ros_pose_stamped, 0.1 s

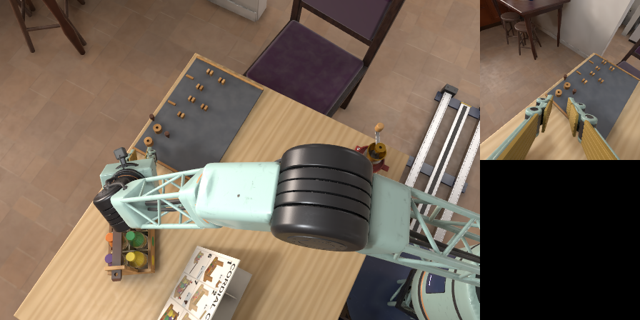R 1033 165 195, 41 -46 -79, -77 -64 -2, 34. Base. Camera 585 357 1276, 17 -28 -94, -86 -51 0
pose: {position: {x: 1.0325, y: 0.1652, z: 0.1953}, orientation: {x: 0.855, y: -0.403, z: 0.300, w: 0.130}}
gripper: {position: 0.0343}
base: {forward: 0.0000, left: 0.0000, turn_left: 0.000}

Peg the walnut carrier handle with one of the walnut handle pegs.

pose: {position: {x: 1.0341, y: 0.1289, z: 0.1683}, orientation: {x: 0.839, y: -0.377, z: 0.362, w: 0.153}}
gripper: {position: 0.0523}
base: {forward: 0.0000, left: -0.0001, turn_left: 0.000}
